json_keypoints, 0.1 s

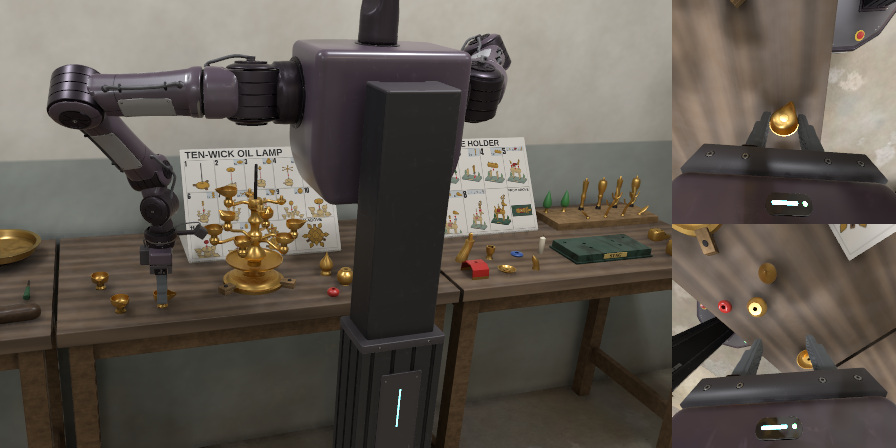R 370 -152 920, 0 1 -100, 79 -61 0, 62. L 319 364 817, 0 0 -100, -99 13 0, 38. Base. Camera -1130 516 1536, 87 -34 -35, -34 -94 6
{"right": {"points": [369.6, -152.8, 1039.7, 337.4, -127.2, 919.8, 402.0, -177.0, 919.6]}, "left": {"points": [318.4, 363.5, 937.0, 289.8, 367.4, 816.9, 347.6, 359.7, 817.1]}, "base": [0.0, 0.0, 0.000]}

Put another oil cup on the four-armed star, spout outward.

{"right": {"points": [369.1, -152.8, 1039.9, 336.9, -127.2, 920.1, 401.6, -177.1, 919.8]}, "left": {"points": [328.8, 359.8, 964.1, 304.1, 361.1, 844.0, 354.1, 358.4, 844.1]}}
